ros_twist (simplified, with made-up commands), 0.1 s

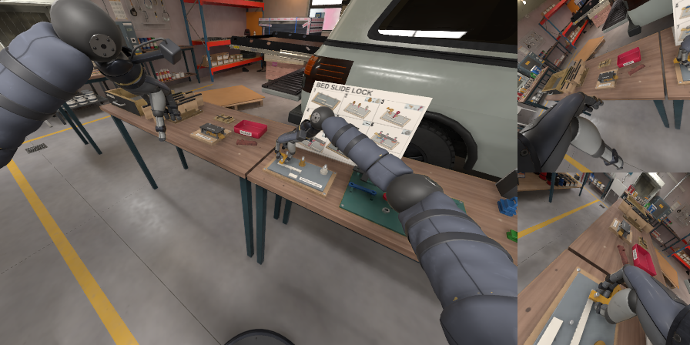R 700 -141 31, -1 3 -100, 64 77 2, 11, tips 15 32 124, 24 58 126, 7 58 125, -10 43 56, -22 41 51. L 574 203 248, 0 0 -100, -100 0 0, 96, tips 15 12 123, 21 -106 124, 4 -106 125, -13 -107 122, -28 -104 102. Base. Camera 135 -5 453, 75 -5 -66, -6 -100 0

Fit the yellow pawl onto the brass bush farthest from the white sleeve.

right_twist: {linear: {x: 0.000, y: 0.000, z: 0.000}, angular: {x: 0.00, y: 0.00, z: 0.00}}
right_gripper: {position: 0.000}
right_thumb: {thumb_x: 0.000, thumb_y: 0.000, thumb_z: 0.000}
right_index: {index_x: 0.000, index_y: 0.000, index_z: 0.000}
right_middle: {middle_x: 0.000, middle_y: 0.000, middle_z: 0.000}
right_ring: {ring_x: 0.000, ring_y: 0.000, ring_z: 0.000}
right_little: {little_x: 0.000, little_y: 0.000, little_z: 0.000}
left_twist: {linear: {x: 0.000, y: 0.000, z: 0.000}, angular: {x: 0.00, y: 0.00, z: 0.00}}
left_gripper: {position: 0.096}
left_thumb: {thumb_x: 0.000, thumb_y: 0.000, thumb_z: 0.000}
left_index: {index_x: 0.000, index_y: 0.000, index_z: 0.000}
left_middle: {middle_x: 0.000, middle_y: 0.000, middle_z: 0.000}
left_ring: {ring_x: 0.000, ring_y: 0.000, ring_z: 0.000}
left_little: {little_x: 0.000, little_y: 0.000, little_z: 0.000}
cmd_vel: {linear: {x: 0.000, y: 0.000}, angular: {z: 0.00}}
